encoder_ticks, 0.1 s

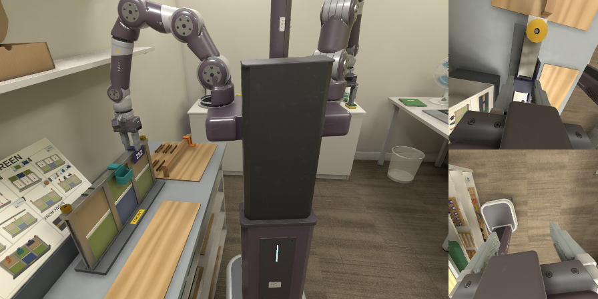R joints 35 15 20 124 0 20 -35, 296 -356 333, 0 0 -100, 0 -100 0, 94. L joints 85 27 35 98 0 19 -95, 92 541 255, 0 0 -100, -16 -99 -1, 34. Torso joints 914. Base. Camera -779 144 683, 88 3 -47, 0 -100 -5
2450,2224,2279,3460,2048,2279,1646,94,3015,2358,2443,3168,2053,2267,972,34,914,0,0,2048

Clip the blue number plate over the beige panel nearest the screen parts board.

2450,2223,2279,3460,2048,2279,1646,94,3015,2361,2445,3168,2052,2264,973,25,913,0,0,2048
